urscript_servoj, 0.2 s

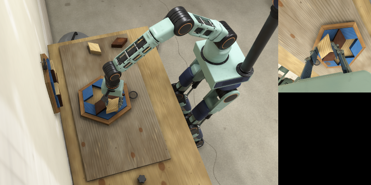R joints -12 46 -2 80 2 53 -55, 608 107 112, 0 0 -100, 90 -43 0, 54. Torso joints 394. Base. Camera 753 865 1509, -18 -48 -86, -96 27 5
servoj([-0.2046, 0.8095, -0.0332, 1.3947, 0.0288, 0.9336, -0.9656])
rq_move(156)
set_torso([0.394])
set_base([0.000, 0.000, 0.0000])

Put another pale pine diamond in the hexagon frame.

servoj([-0.0944, 0.7953, 0.0037, 1.4216, -0.0043, 0.9204, -1.1710])
rq_move(174)
set_base([0.000, 0.000, -0.0001])
